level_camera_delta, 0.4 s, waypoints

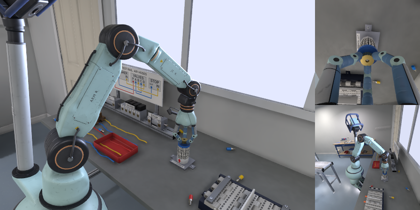R 134 527 817, 0 100 -1, 93 0 36, 23, tips 0 -21 146, 17 10 146, -16 9 146. Base. Camera 655, 1 40 92, 100 -2 0

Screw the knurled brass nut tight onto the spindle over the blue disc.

R498500499501604499486t500515493i482490490m518488489 B500500500
